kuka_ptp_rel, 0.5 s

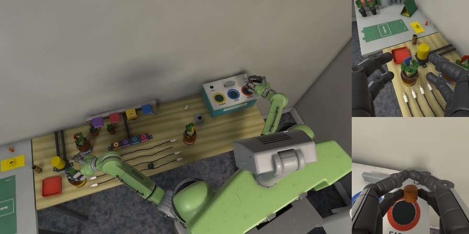R joints 51 -7 37 75 68 -70 49, 558 -535 216, 90 -9 -42, -5 -99 12, 0, tips 19 -8 146, 18 5 146, -18 19 147, -18 -18 147. L joints 29 -26 75 65 137 75 -86, 524 545 282, 48 66 -57, 81 -59 0, 57, tips 18 37 147, 18 -37 147, -18 -37 147, -18 37 147. Torso joints 781. Base. Camera -3 323 1446, 40 -25 -88, -49 -87 2

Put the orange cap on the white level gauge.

R: PTP_REL {A1 -4.79, A2 11.59, A3 -15.37, A4 -8.27, A5 19.21, A6 27.54, A7 -26.00}
R: SET_thumb({thumb_x 0.0, thumb_y -0.6, thumb_z -0.9})
L: PTP_REL {A1 0.09, A2 -0.15, A3 0.05, A4 0.14, A5 0.10, A6 -0.02, A7 -0.07}
L: GRIP(56.7)
